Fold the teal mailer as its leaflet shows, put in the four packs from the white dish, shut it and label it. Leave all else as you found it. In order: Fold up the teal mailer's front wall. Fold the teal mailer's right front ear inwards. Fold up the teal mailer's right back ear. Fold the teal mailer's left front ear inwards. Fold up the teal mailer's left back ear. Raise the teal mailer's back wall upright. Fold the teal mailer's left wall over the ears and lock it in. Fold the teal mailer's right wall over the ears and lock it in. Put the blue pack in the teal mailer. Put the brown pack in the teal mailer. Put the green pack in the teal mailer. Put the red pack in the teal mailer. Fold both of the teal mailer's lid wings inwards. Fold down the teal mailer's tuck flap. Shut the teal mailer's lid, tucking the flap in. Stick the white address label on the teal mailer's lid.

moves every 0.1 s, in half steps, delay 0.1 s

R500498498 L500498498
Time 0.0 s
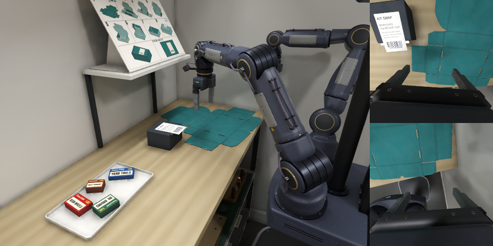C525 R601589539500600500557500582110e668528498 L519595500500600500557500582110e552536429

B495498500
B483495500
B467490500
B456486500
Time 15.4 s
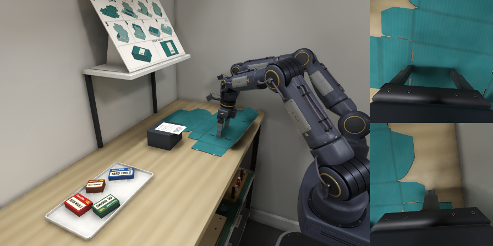C525 R555628576477596513552500586000e631552525 L542632509490599505545500589101e575547437

R500512496
R500522494
R500526494
R498516494
R496508492
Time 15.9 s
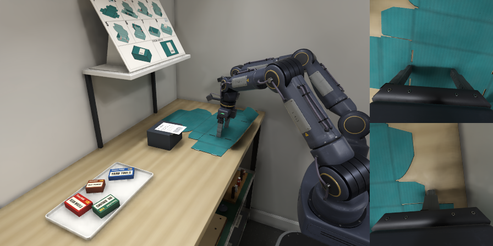C525 R555632575477597513552500586000e630553525 L542632509490599505545500589101e575547437

R493504488
R491504484
R489502483
R491496484
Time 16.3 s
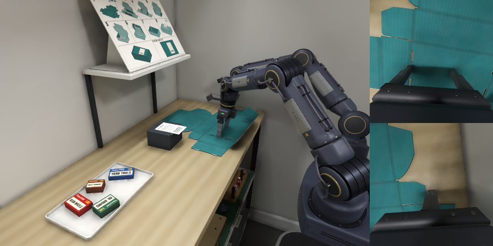C525 R555632575478596514552500586000e630553524 L542632509490599505545500589101e575547437

R493488488
R493478490
R493472488
R491468484
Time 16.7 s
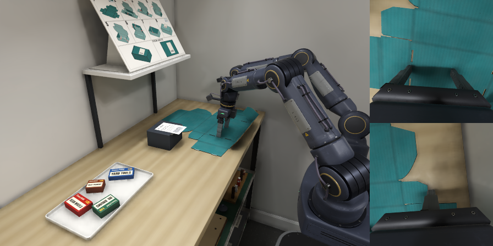C525 R554630574478597514552499586000e630552524 L542632509490599505545500589101e575547437

R489464481
R482460473498500500500
R478460463
R473466453496498502500
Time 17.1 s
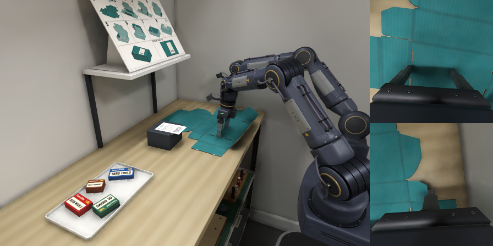C525 R552622571478597514552499585000e630549521 L542632509490599505545500589101e575547437

R469476448492498504500
R464490440486498507500
R467498444486500509500
R469508446484500509500
